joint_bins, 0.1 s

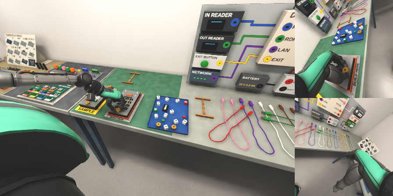R joints 118 106 -67 134 -89 103 -137, 288 -398 363, -1 1 -100, 94 -34 -1, 96, tips 15 -12 123, 21 106 124, 4 106 125, -13 107 122, -28 104 102. L joints 40 101 -63 105 124 -35 -50, 388 438 52, -1 -1 -100, -82 57 0, 14, tips 16 -33 124, 24 -62 125, 5 -62 125, -10 -40 61, -21 -40 56. Torso joints 321. Base. Camera 96 47 506, 64 43 -64, 54 -84 -3

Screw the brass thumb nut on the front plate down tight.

128 128 128 128 128 128 128 255 128 128 128 128 128 128 128 128 128 128 128 128 128 128 128 133 113 133 109 131 93 91 0 128 128 128 128 128 128 128 128 128 128 128 128 128 128 127 128 128 128 128
